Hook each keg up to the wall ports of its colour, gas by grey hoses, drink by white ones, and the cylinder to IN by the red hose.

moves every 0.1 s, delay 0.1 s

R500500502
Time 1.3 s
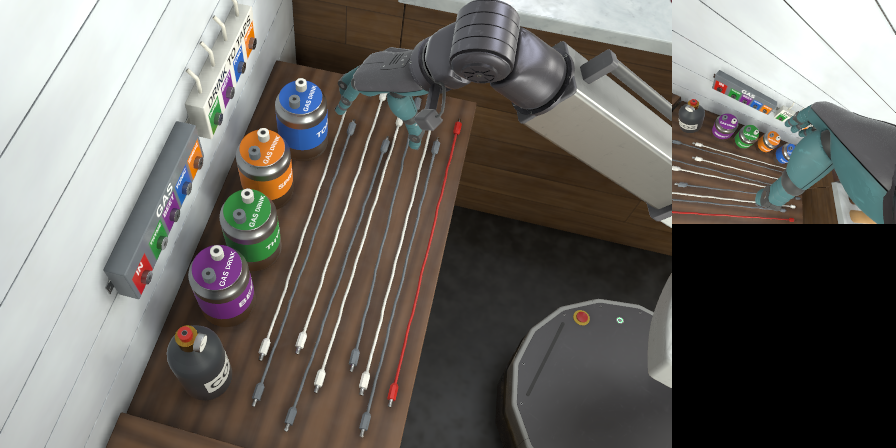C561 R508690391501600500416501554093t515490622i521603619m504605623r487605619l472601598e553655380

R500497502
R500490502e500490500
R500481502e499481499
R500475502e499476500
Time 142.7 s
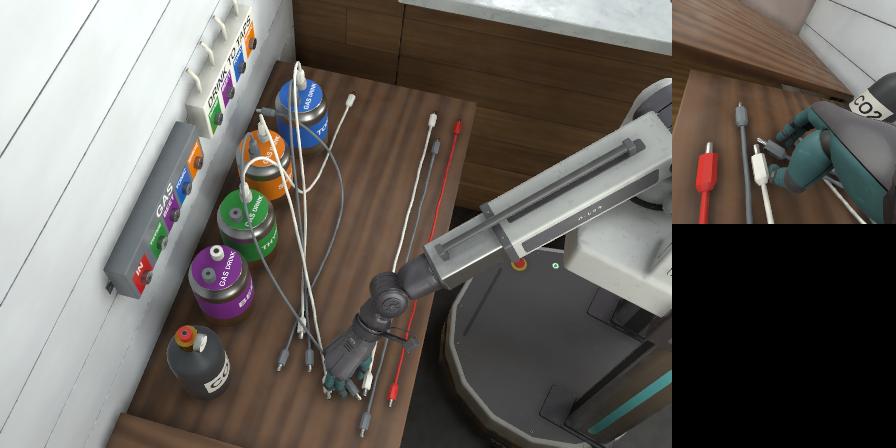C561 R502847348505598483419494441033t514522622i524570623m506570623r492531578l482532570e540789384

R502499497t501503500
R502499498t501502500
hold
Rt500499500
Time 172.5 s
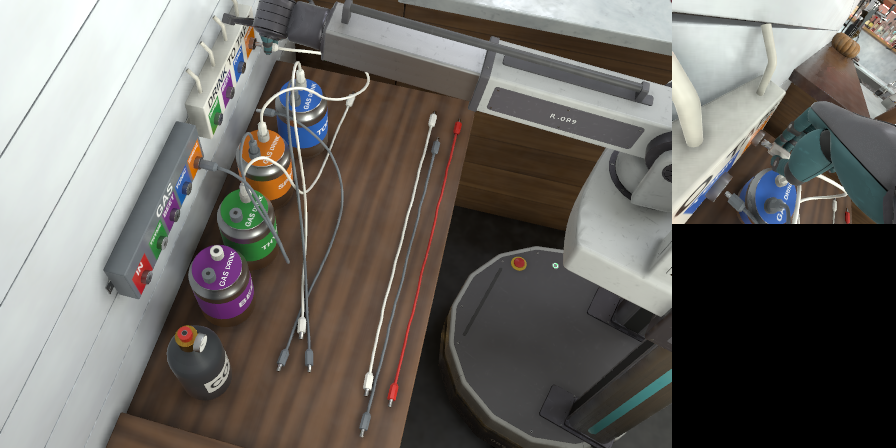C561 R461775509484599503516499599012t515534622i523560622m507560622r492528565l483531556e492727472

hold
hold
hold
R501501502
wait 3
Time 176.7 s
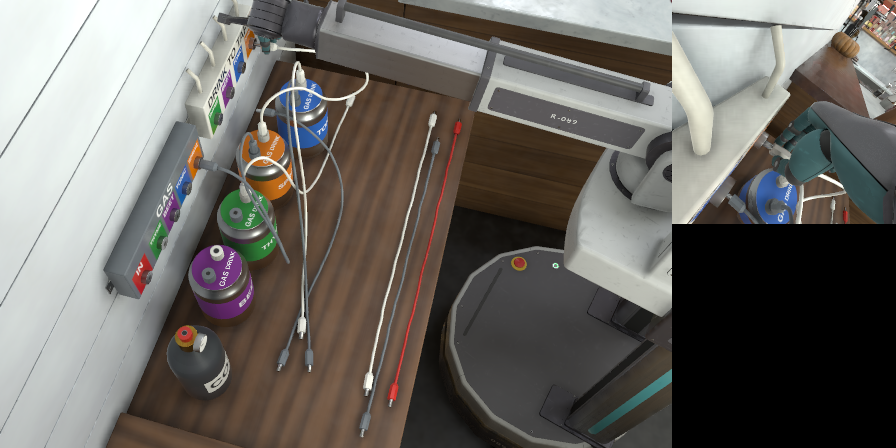C561 R460776510487599503517500598012t514534622i523560622m506560622r492528565l483531556e489727473

R506500499
R506501500
R504502501500501501500
hold
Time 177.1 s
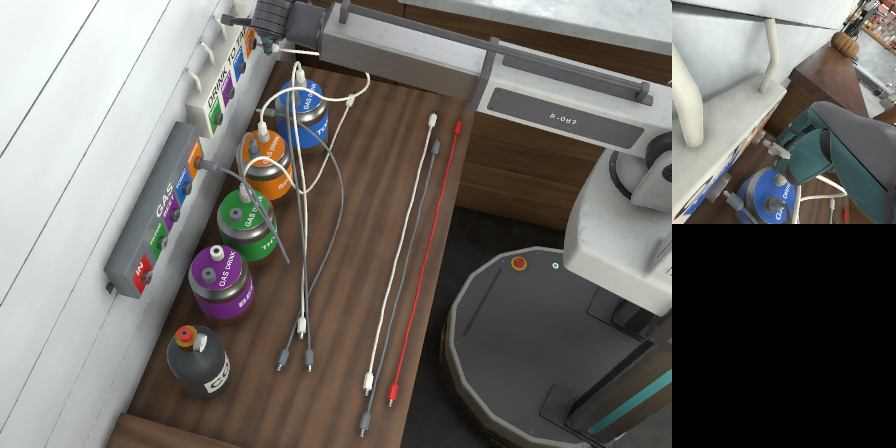C561 R461776509486599503517500598012t515534622i523561622m506560622r492528565l483531556e491728473

hold
hold
R500501503
R499502504500499500500
R497501503
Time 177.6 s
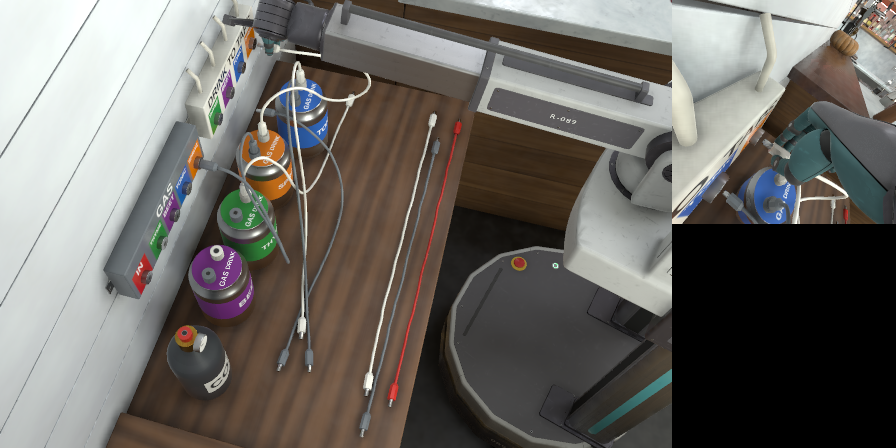C561 R462776510486599503518500598012t515534622i523561622m506560622r492528565l483531556e491728473

R496500502
R496500502
R496500503
R497500502
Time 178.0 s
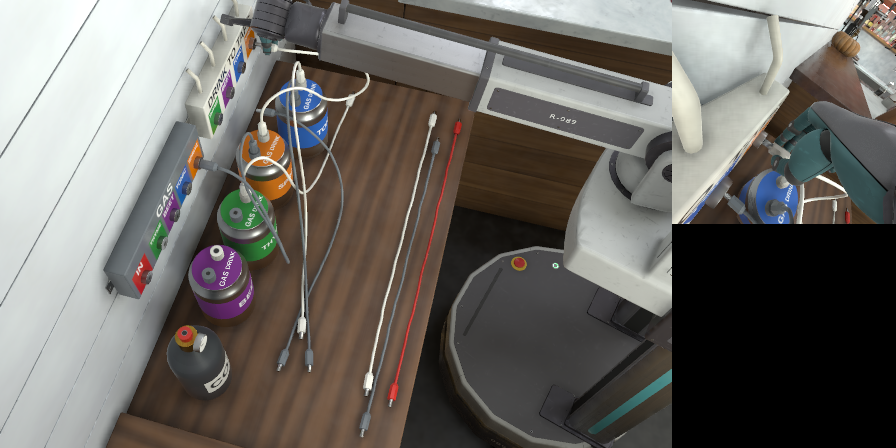C561 R460777510486599503517500599012t515534622i523560622m506560622r492528565l483531556e490728474

hold
hold
hold
hold
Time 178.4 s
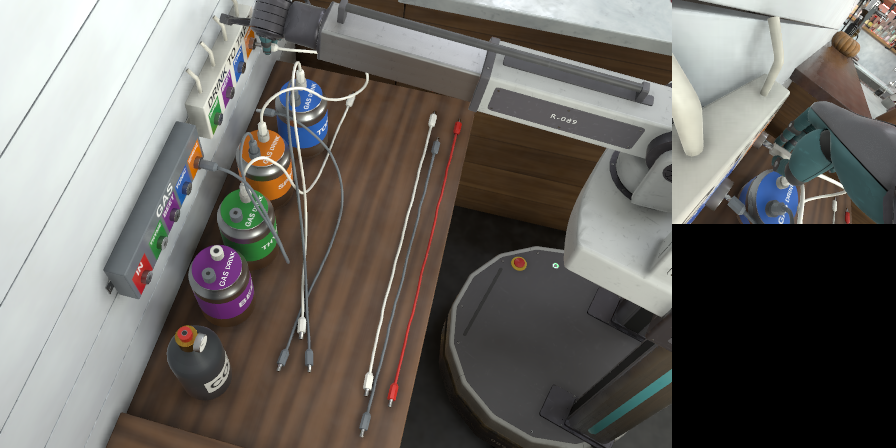C561 R460777511486599503517500598012t514534622i523560622m506560622r492528565l483531556e490728474

R502500500
R505500499500499501500
R506496497501495506500
R505492495502492510500
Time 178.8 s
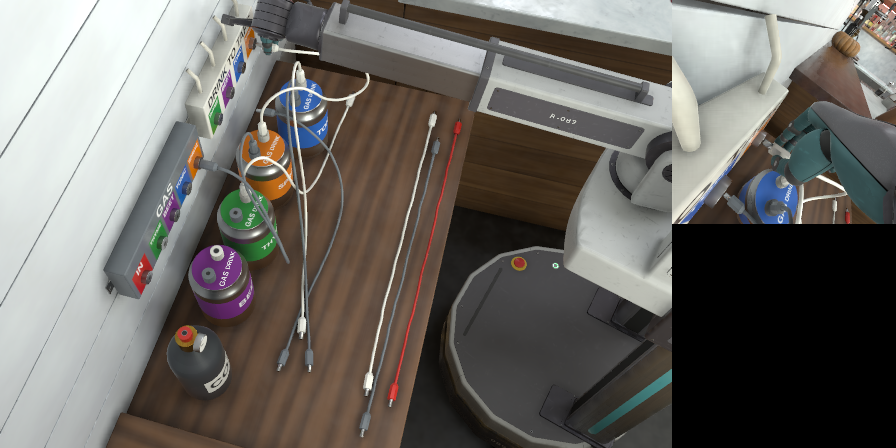C561 R461777510484599503516500599012t515534622i523561622m506560622r492528565l483531556e494728473

R504493496502494508500
hold
hold
hold
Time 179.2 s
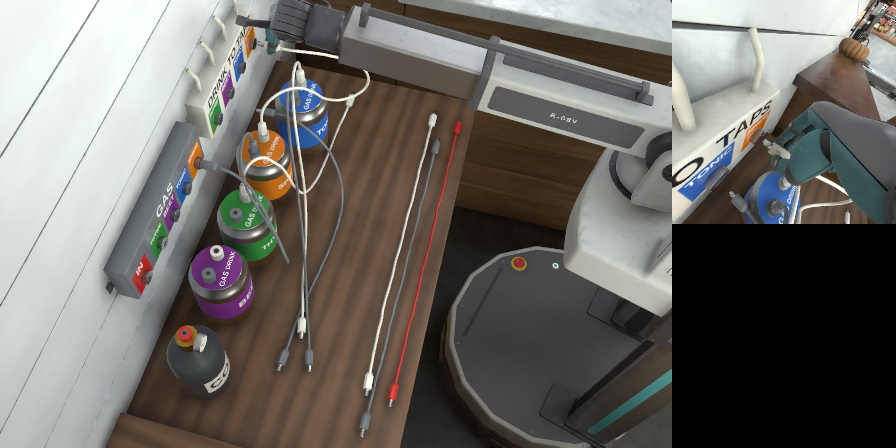C561 R462774508475597504509498600012t515534622i523561622m506560622r492528565l483531556e499728471

hold
R503500501
R505500500
R507500499
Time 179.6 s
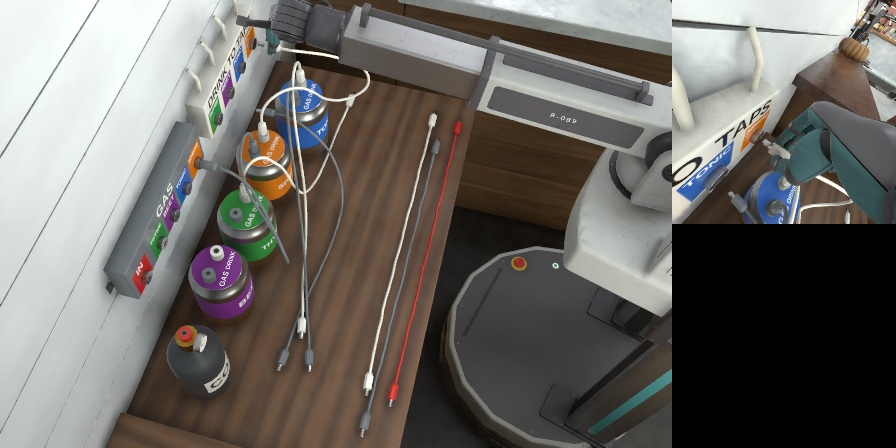C561 R463774508475597504509498600012t515534622i523561622m506560622r492528565l483531556e500728471

R508500499
R511500498
R513500498t502521492i499489497m500490496
R509500499
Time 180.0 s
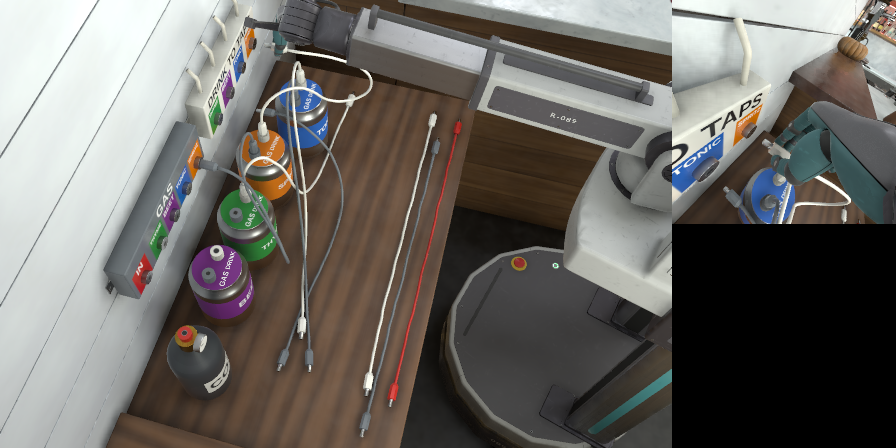C561 R467774507475597504509498600012t515534622i523561622m506560622r492528565l483531556e504728470

hold
hold
hold
hold
R499500501502500498500
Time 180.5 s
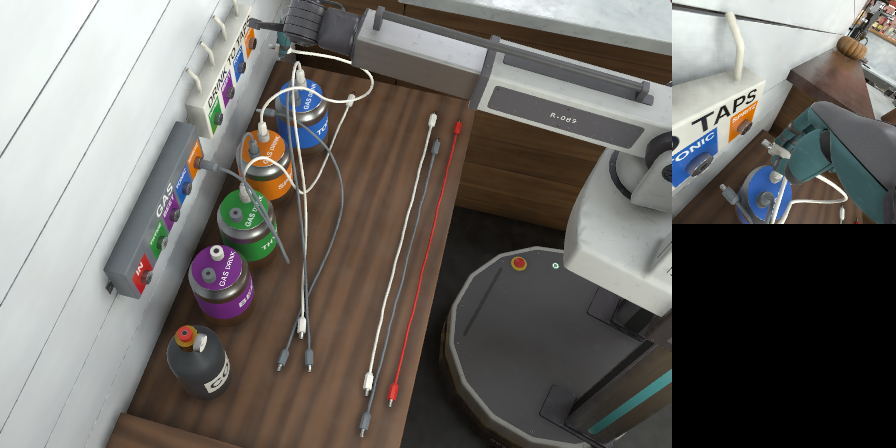C561 R468775507475597504509498600012t515534622i523561622m506561623r492528565l483531556e505728470

R497500502504500496500
R496501502504500495500
R497502503504500495500
R498502502
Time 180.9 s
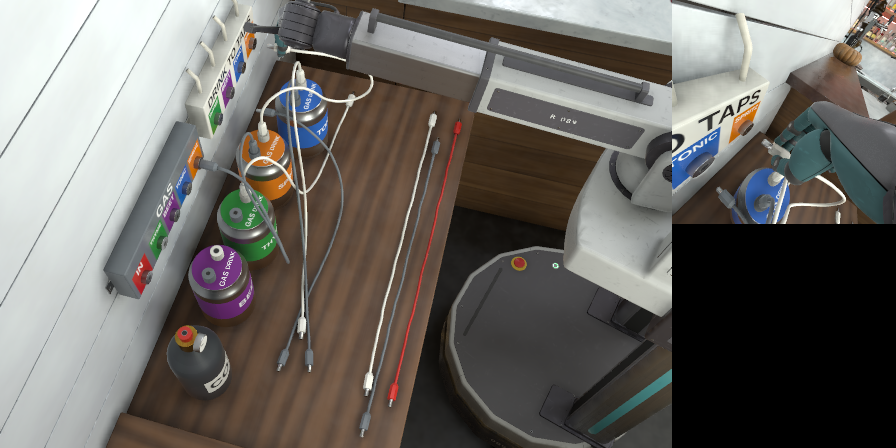C561 R467775507480598508509494599012t515534622i523561622m506561623r492528565l483531556e502729468

hold
hold
hold
R497500503500503499500
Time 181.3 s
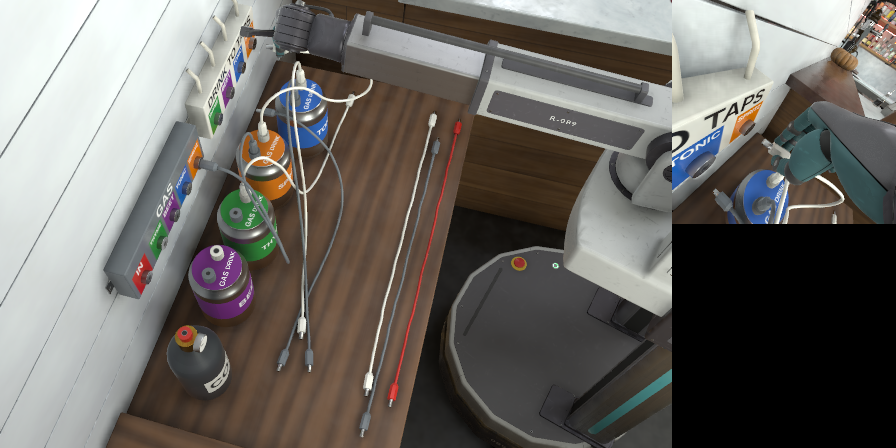C561 R467775508482598510509491599012t515534622i523561622m506561623r492528565l483531556e500730468

R494501504500505498500
R490501504499506497500
R489501504499506497500
R491500503499505498500
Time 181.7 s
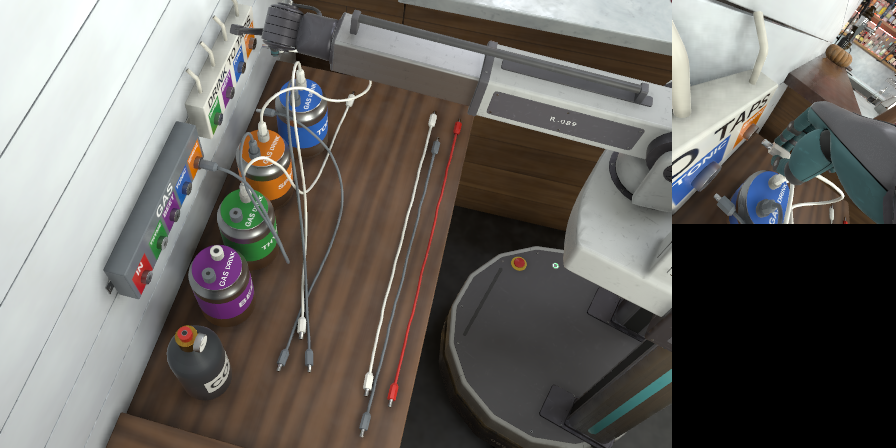C561 R464776509486598510515492598012t515534622i523561622m506561623r492528565l483531556e495730468

R495500502
R498500502
Rt504520491
hold
